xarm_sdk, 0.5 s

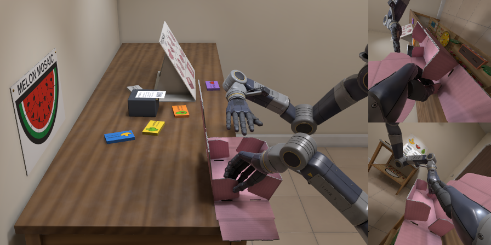R 506 -116 855, 0 52 -86, 1 86 52, 28, tips 56 103 75, 27 144 96, 4 149 107, -17 145 97, -40 120 89. L 553 111 826, 62 3 -78, -5 100 0, 0, tips 15 -42 123, 20 -55 124, 4 -55 125, -13 -56 122, -28 -54 109. Base. Camera 680 1062 1464, 1 -91 -42, -100 -1 -1
right.set_servo_cartesian([506.3, -115.6, 855.4, 148.9, -0.2, 179.6])
right.set_gripper_position(249)
right.move_thumb(56.4, 103.4, 74.8)
right.move_index(26.9, 143.9, 96.5)
right.move_middle(4.4, 149.0, 107.4)
right.move_ring(-17.4, 145.2, 97.4)
right.move_little(-39.6, 119.8, 89.1)
left.set_servo_cartesian([552.7, 110.9, 826.3, 180.0, 38.6, -177.0])
left.set_gripper_position(0)
left.move_thumb(15.3, -42.2, 122.5)
left.move_index(19.9, -55.3, 124.1)
left.move_middle(3.6, -55.5, 124.8)
left.move_ring(-12.8, -55.6, 121.5)
left.move_little(-28.1, -53.5, 109.5)
base.move(0.0, 0.0, 0.0)

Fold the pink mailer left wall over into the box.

right.set_servo_cartesian([513.3, -116.7, 801.8, 148.9, 0.2, 180.3])
right.set_gripper_position(253)
right.move_thumb(54.8, 103.9, 74.3)
right.move_index(26.8, 143.1, 97.1)
right.move_middle(4.4, 152.9, 101.5)
right.move_ring(-17.6, 144.8, 97.7)
right.move_little(-40.0, 122.7, 85.3)
left.set_servo_cartesian([553.3, 111.6, 823.0, 179.9, 38.1, -176.9])
left.move_thumb(20.9, -57.0, 116.5)
left.move_index(19.9, -48.0, 121.2)
left.move_middle(4.2, -50.7, 122.6)
left.move_ring(-12.3, -53.2, 121.2)
left.move_little(-28.0, -53.4, 109.5)
